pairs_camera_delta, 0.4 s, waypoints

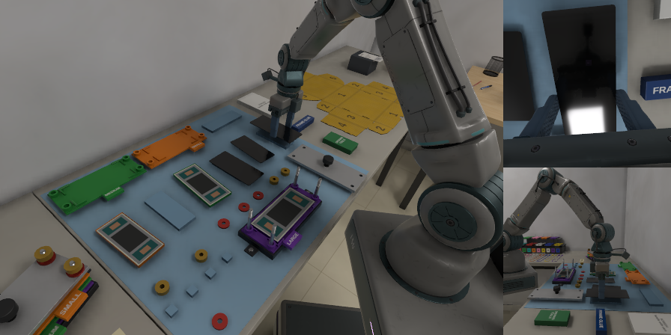R 94 -124 947, -9 77 63, 64 -44 63, 72. Base. Camera 543, 9 -77 -63

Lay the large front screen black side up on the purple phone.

position x=-6 y=+18 z=-102 rotation rx=-1.8 ry=+17.1 rz=+14.0 grip=-3 | base forward=+0 left=+0 turn_left=+0.1
